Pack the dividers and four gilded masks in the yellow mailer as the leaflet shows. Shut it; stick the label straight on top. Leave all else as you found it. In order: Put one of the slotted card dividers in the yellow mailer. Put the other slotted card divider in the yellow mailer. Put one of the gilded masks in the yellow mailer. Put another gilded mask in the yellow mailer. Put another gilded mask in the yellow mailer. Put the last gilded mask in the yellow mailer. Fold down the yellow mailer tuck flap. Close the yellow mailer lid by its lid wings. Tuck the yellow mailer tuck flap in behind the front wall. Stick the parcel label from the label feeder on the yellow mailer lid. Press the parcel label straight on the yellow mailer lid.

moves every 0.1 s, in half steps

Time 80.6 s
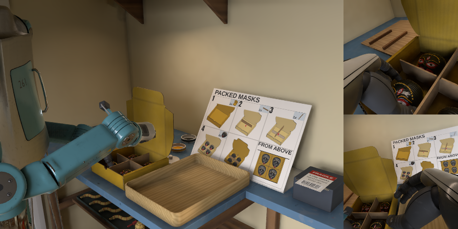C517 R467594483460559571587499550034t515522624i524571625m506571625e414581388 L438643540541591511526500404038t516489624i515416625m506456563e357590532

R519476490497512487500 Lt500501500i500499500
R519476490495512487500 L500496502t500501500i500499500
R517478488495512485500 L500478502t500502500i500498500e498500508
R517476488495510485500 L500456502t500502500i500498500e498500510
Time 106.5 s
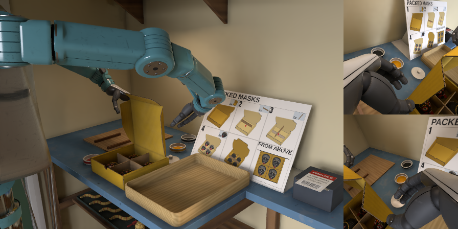C517 R499597525425564516541526588032t515523624i524570625m507571625e487527448 L445601585510564424409475467032t515476624i524430626m506430625e367533576

R482508514502500498500 L515508481
R465514529505500497500 L527514461500500498500
R458512531507500497500 L533512456501500496500
R462506524507502497500 L527506461501498494500
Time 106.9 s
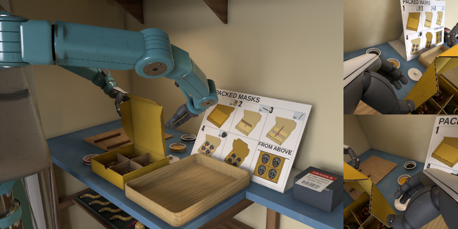C517 R494599530426565518541523588032t515523624i524570625m507571625e486527448 L449603579510564424409476467032t515476624i524430626m506430625e369534575

R461504509513502497500 L515504460503498488500
R457504498520502494500 L501506459504498481500
R454510487526502494500 L489508457504498472500
R451512481533502491500 L481510457503498468500
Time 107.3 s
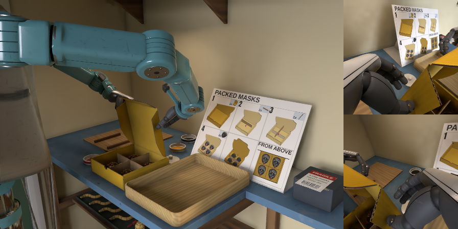C517 R485600531428564527543509590032t514523624i524570625m507571625e489529440 L451604571520564426407489465032t514477624i524430626m506430625e361534578

R455518473534500487500 L476514462506498464500
R460520470534500485500 L473516467510500463500t502500501
R464524469533498483500t502500500 L472518471514502466500
R466526470533498481500 L471522473514502466500t503499501
